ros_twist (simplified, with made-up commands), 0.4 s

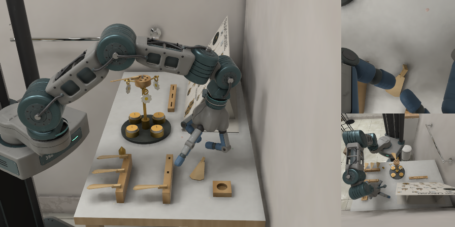R 563 224 54, -22 -9 -97, 97 -10 -21, 17, tips 0 -18 126, 122 0 140, 0 18 125, -121 0 140. Base. Camera 1058 -693 803, -47 72 -52, 85 53 -3

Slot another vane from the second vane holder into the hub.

twist: {linear: {x: -0.002, y: -0.005, z: -0.031}, angular: {x: 0.18, y: 0.17, z: 0.57}}
gripper: {position: 0.020}
thumb: {thumb_x: 0.000, thumb_y: 0.000, thumb_z: 0.000}
index: {index_x: 0.000, index_y: 0.000, index_z: 0.000}
middle: {middle_x: 0.000, middle_y: 0.000, middle_z: 0.000}
ring: {ring_x: 0.000, ring_y: 0.000, ring_z: 0.000}
cmd_vel: {linear: {x: 0.000, y: 0.000}, angular: {z: 0.000}}
